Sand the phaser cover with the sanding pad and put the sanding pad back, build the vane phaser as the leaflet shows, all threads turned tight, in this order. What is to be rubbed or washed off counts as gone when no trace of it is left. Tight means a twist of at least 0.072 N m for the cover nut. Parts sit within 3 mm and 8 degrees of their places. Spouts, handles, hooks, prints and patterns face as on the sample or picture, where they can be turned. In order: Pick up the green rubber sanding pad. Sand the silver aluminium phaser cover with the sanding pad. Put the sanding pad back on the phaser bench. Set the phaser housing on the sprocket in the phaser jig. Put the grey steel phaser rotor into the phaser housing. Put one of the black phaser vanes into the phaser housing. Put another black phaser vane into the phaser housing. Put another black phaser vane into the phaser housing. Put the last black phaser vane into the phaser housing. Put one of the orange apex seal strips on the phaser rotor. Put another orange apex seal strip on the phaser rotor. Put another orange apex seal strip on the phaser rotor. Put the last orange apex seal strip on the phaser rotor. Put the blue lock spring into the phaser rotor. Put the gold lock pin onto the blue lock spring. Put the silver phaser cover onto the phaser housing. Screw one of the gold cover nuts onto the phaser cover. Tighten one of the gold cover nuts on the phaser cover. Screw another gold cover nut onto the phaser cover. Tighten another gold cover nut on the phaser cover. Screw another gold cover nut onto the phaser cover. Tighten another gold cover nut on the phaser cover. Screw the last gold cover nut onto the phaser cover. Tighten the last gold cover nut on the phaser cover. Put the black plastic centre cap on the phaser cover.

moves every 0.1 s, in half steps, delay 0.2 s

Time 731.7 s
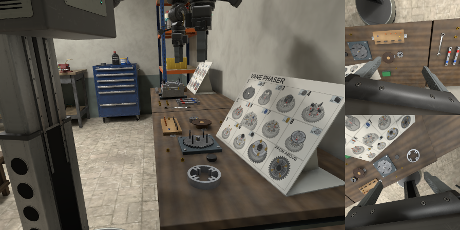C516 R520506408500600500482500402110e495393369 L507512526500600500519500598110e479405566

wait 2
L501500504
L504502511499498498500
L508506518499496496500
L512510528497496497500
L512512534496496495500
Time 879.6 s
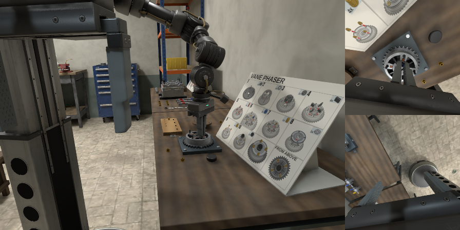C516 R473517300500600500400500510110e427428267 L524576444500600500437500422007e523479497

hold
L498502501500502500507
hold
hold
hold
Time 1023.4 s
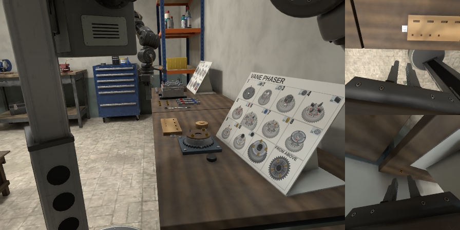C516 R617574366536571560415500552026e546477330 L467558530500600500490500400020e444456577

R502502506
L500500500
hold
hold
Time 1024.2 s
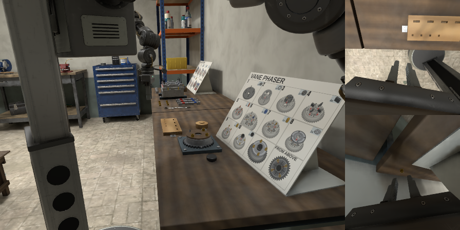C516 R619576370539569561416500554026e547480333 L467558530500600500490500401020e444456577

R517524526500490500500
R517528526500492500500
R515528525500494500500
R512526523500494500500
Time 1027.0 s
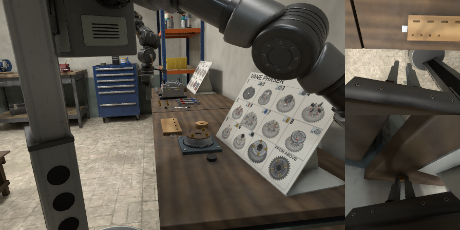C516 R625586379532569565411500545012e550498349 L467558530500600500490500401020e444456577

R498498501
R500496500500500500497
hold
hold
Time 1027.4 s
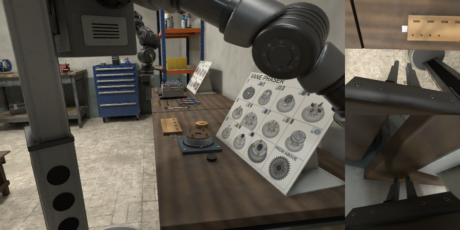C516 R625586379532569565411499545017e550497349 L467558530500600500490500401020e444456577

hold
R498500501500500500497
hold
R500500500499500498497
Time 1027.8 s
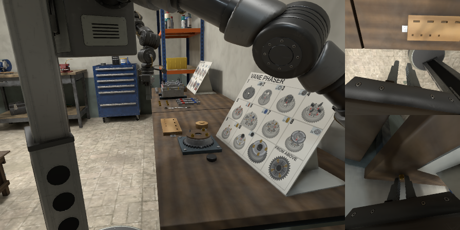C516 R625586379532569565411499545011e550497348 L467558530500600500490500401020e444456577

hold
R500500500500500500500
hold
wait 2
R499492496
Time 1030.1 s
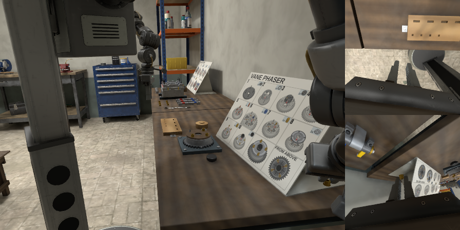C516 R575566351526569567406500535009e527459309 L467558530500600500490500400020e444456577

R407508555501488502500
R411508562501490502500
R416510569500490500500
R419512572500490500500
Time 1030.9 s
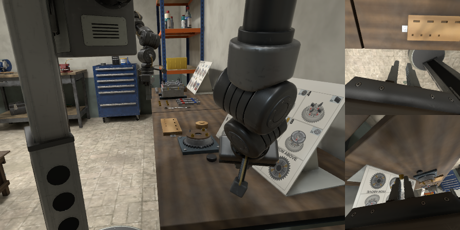C516 R539569374516570570402500521009e527460309 L467558530500600500490500400020e444456577

R433520582500492500500
R435524583500492500500e522572533
R439530580500494500500
R441534575500494500500
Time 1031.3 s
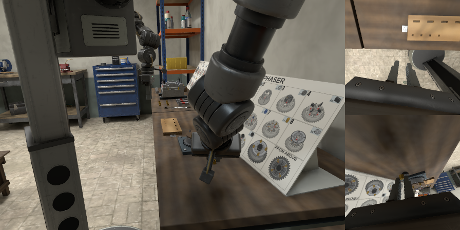C516 R525573391511570571401500515009e533470315 L467558530500600500490500401020e444456577

R452536565
R464536550500496500500
R477530531
R487522519
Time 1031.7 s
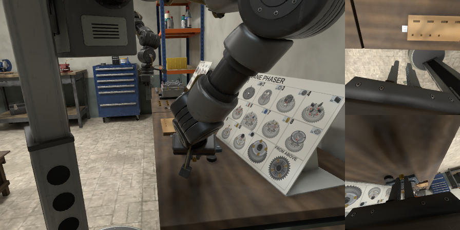C516 R513580406508570571401500511009e536487323 L467558530500600500490500401020e444456577

hold
hold
R499500498
hold
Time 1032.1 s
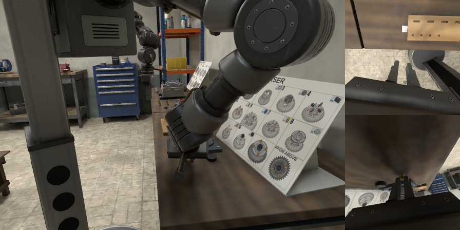C516 R510584411507570572401500510009e536494327 L467558530500600500490500401020e444456577

hold
R500502500
R500506500
R500508500
R500508500
R500506500
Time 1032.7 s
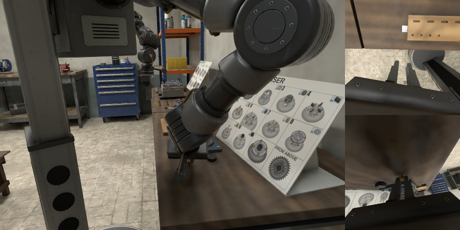C516 R510585411507570571401500510009e536494327 L467558530500600500490500400020e444456577

hold
R500500500
hold
hold
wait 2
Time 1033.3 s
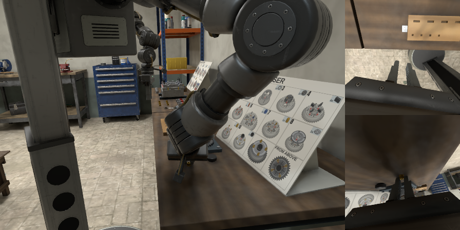C516 R510586411507570571401500510009e536495327 L467558530500600500490500400020e444456577

hold
R500500500500500500515
hold
hold
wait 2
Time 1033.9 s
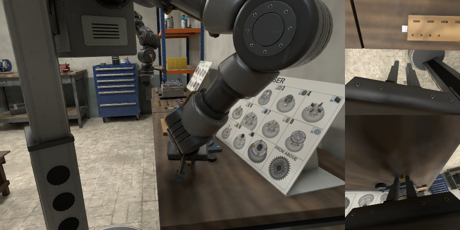C516 R510586411507570571401500510023e536495327 L467558530500600500490500401020e444456577

hold
R500498500498500501500
R500494500494500502500
R500492500488500502500
R500490500477500501500
R499488503470500504500
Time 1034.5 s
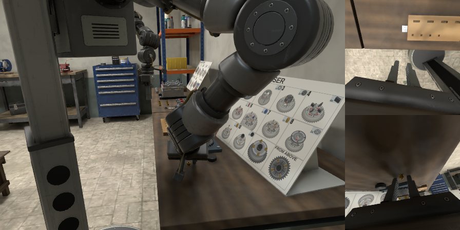C516 R510585411507571570401500510024e536494327 L467558530500600500490500401020e444456577

R498488501465500503500
R499492498465500503500
R499494498465500503500
R499496498466500505500
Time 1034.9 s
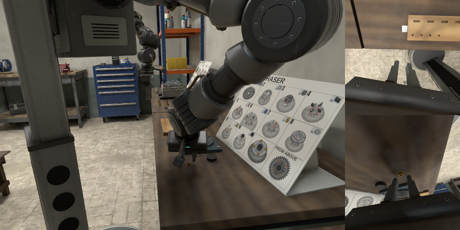C516 R510583411505583556401500510024e540491329 L467558530500600500490500400020e444456577

R497498499466498505500
R497500497463498504500
R499500496463500504500
R502500495463500502500e570498666
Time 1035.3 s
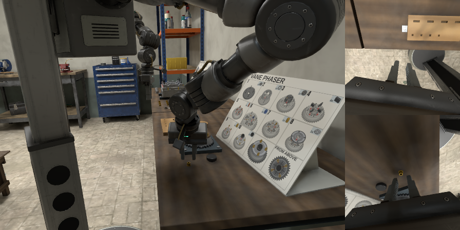C516 R509582410503594535401499510024e548490338 L467558530500600500490500401020e444456577

R504502492463500502500
R502502493467500503500e530504644
R502502493475500502500
R500502494485500501500e504506554
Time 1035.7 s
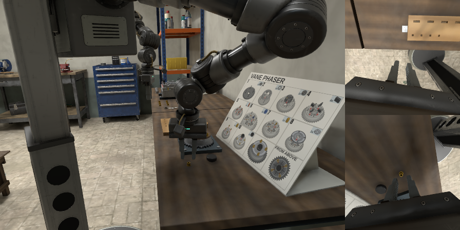C516 R509582410501599512400499510024e560489368 L467558530500600500490500401020e444456577

R499502496492500501500
hold
hold
hold
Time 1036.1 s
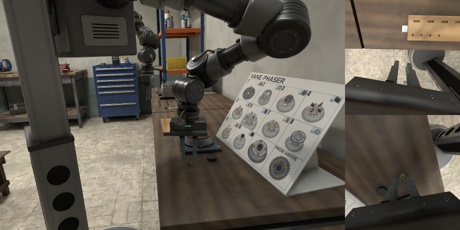C516 R510582409500600501400500510024e562490381 L467558530500600500490500401020e444456577

R500500500
R500502500
R499508498500502500500
R498518494500504500500
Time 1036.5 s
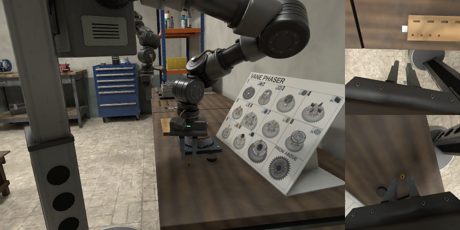C516 R510582409500600500400500510024e562490382 L467558530500600500490500401020e444456577

R498524494
R499524496
R500516500
R500506500
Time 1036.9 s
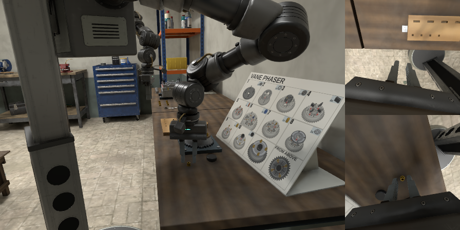C516 R510585408500600500401500512024e561492380 L467558530500600500490500400020e444456577

hold
R498500501500500500497
R500500500
hold
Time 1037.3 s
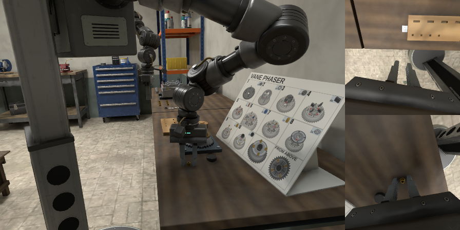C516 R510587408500600500401500512024e561493379 L467558530500600500490500400020e444456577

R500500500500502500497
hold
R500500500499500498497
hold
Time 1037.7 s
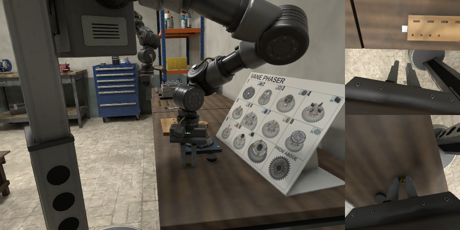C516 R510588408500600500401500512018e561493379 L467558530500600500490500400020e444456577

R500498500500500500497
hold
R500500500500500500497
hold
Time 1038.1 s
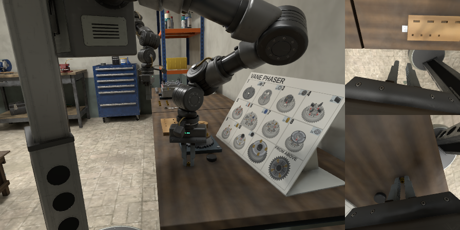C516 R510587408500600500401500512012e561493380 L467558530500600500490500401020e444456577

R500500500500500500497
hold
hold
hold
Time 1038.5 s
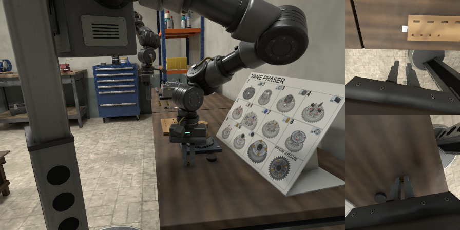C516 R510587408500600500401500512009e561493380 L467558530500600500490500401020e444456577

hold
R500490500
R498478501500498500500
R499456509500492500500
R500438519500482500500
R505430539500462500500
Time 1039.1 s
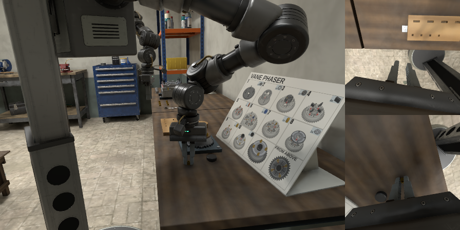C516 R510585408500600500401500512009e561492380 L467558530500600500490500401020e444456577

R506434555500442500500
R507452570500430500500
R508470573500426500500
R509486575500422500500e495472567
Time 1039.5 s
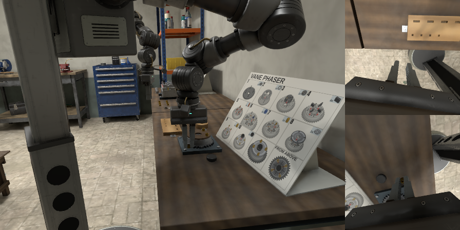C516 R510572415500600501401500487009e565483394 L467558530500600500490500400020e444456577

R508494573500422500500
R508498573500422500500
R508498573500424500500
R508500573500424500500
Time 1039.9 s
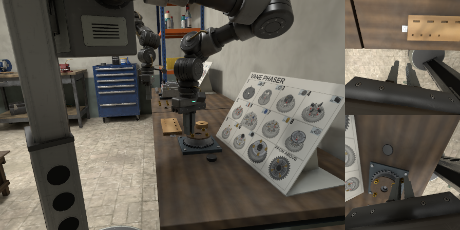C516 R512568430500600500422500438009e564477408 L467558530500600500490500401020e444456577

R508500573500426500500
R504504562500436500500
R504510549502448499500
R503518528502468499500
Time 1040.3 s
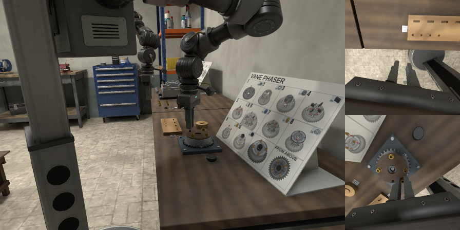C516 R514568445500600500464500407009e562475417 L467558530500600500490500401020e444456577

R501520510
R500514500500498500500
hold
R500500500
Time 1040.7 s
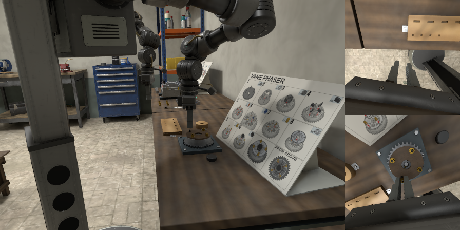C516 R514571452500600500488500401009e560477421 L467558530500600500490500401020e444456577

hold
hold
R500500500
R499502503
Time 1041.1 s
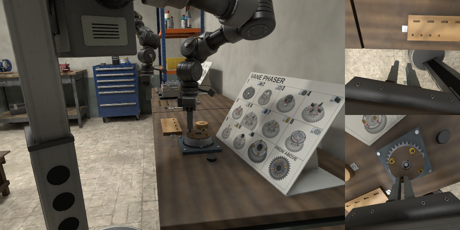C516 R514572452500600500488500401009e560478421 L467558530500600500490500401020e444456577

R499504504
R499508504
R501510502
R499510498
R499508498
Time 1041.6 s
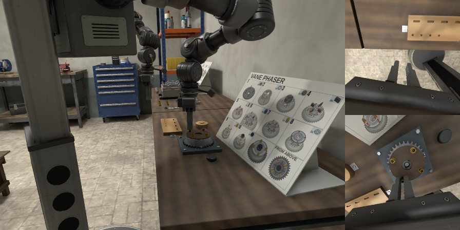C516 R514573453500600500488500401009e560478421 L467558530500600500490500400020e444456577

hold
R500500500
hold
hold
hold
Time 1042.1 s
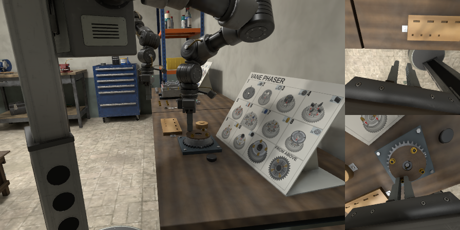C516 R514574453500600500488500401009e559479421 L467558530500600500490500400020e444456577

hold
R500502500500548500495
R500504500500596500500
R500504500500622500500
R500504500500622500500e499500503
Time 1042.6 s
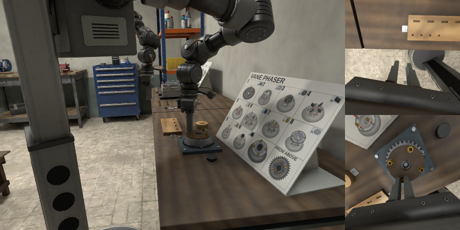C516 R514574453500600500468500405009e559480421 L467558530500600500490500401020e444456577

R500504500500624500500e501488508
R500504500500624500500
R500504500500624500500
R501504502500626500500
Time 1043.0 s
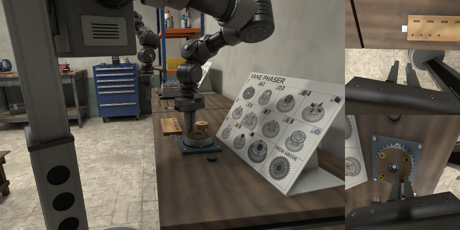C516 R514574452500600500408500461009e559480421 L467558530500600500490500401020e444456577

R501504502500624500500e499496504
R501504502500624500500e499490509
R503504501500624500500
R503504501500624500500
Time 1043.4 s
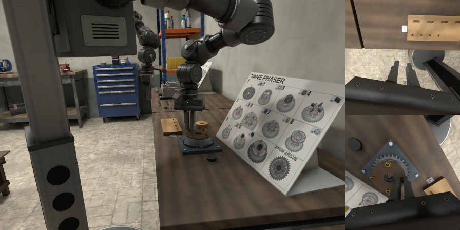C516 R514574452500600500411500545009e559481420 L467558530500600500490500401020e444456577

R503504501499624498500e499512496
R502504499499626498500e498492511
R502504499499626498500e501490508
R502504499500624500500
